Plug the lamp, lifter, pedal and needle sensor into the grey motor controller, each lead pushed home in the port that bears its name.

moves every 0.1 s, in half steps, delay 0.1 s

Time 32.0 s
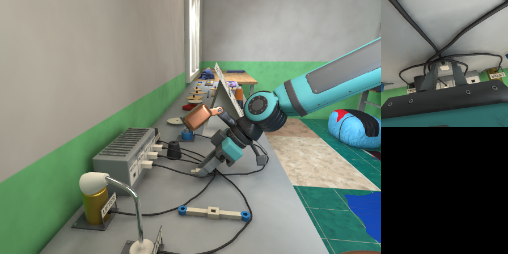C519 R506579384433574506490500400032

hold
hold
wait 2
R478496497
R454494497
R436494496
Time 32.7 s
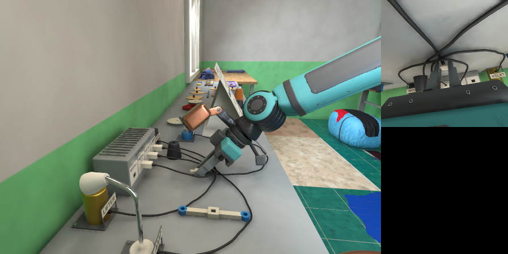C519 R504579384433574506490500400017

R434494496
R436484496
R440470495
R459448493
R480428484
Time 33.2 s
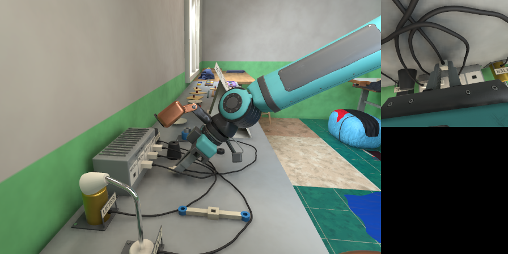C519 R490576383433574506490500400017

R493420457502502500500
R493432423
R479470401500502500500
R465510403500502502500
R449536436
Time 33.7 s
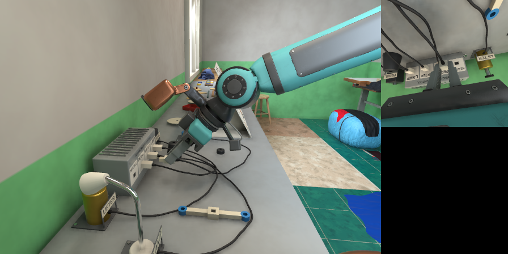C519 R486564370434574508489500401017

R441540473
R448528498
R465512504498502500500
R486500502
R496496502
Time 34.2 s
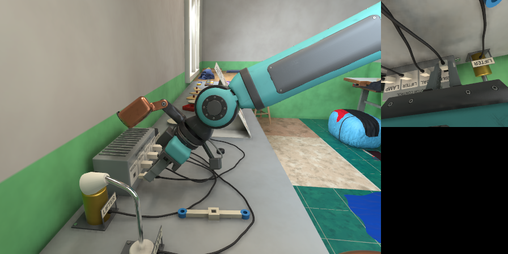C519 R475571364433574508488500401017

hold
hold
hold
R498498502
R494498501
R488498503
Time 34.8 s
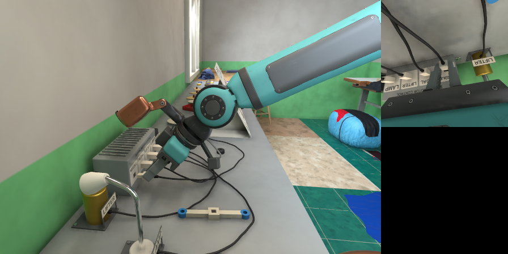C519 R474571365434574508488500401017

R486496502
R484496502
R484496502
R482498502
R478498501
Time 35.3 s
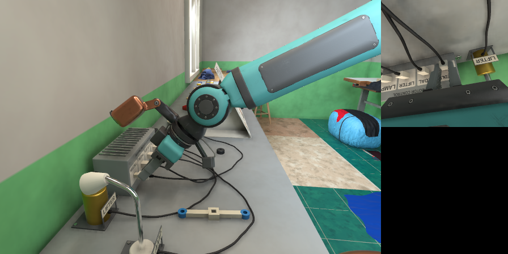C519 R471571365434575508488500401017

R475498503
R473498503
R477498503
hold
hold
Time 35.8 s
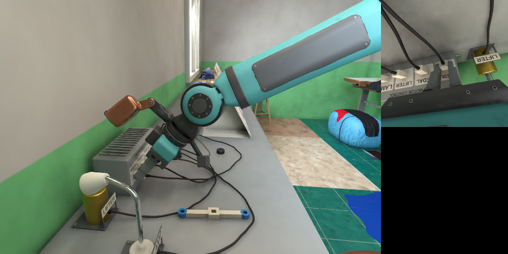C519 R469571366435576508488500401017

R494498501
R502498500
R504498498
hold
hold
hold
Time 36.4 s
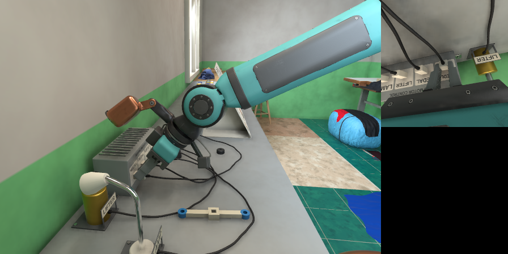C519 R469571366434575508488500401017

hold
R504498500500500500515
hold
hold
R502496498
R506490499
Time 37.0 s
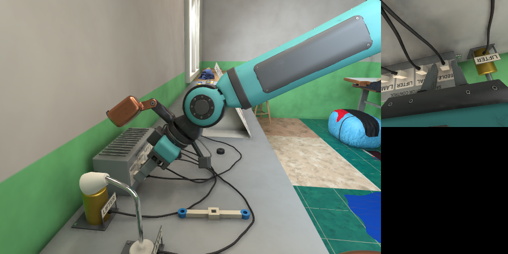C519 R469571366434575508488500401032

R512478497
R529460495
R545442493
R561430491500500502521
R574426491
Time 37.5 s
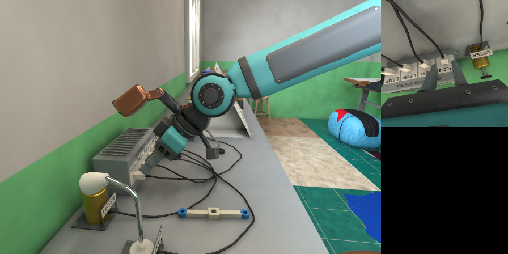C519 R473565365434574508488500401032

R582428489500500500535
R586432490
R576444491502500500526
R559458493
R539474495500500500500
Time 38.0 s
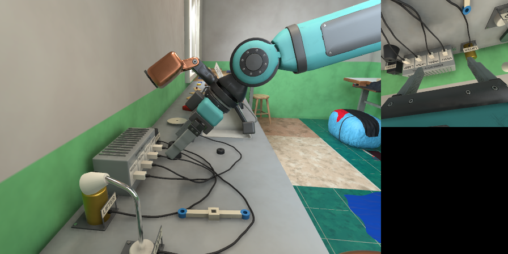C519 R491550363433574508488500401100

R521486496
hold
hold
hold
hold
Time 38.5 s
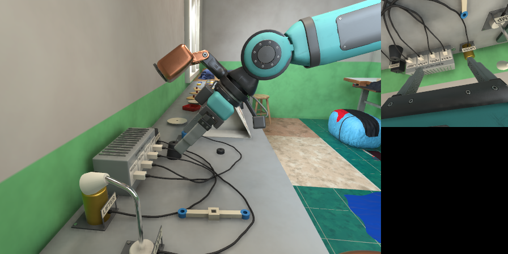C519 R495547362433574508488500401100

hold
hold
hold
hold
hold
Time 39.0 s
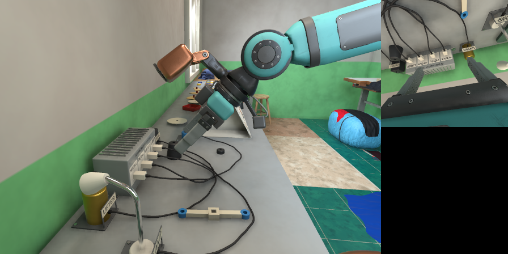C519 R495547362433574508488500401100

done
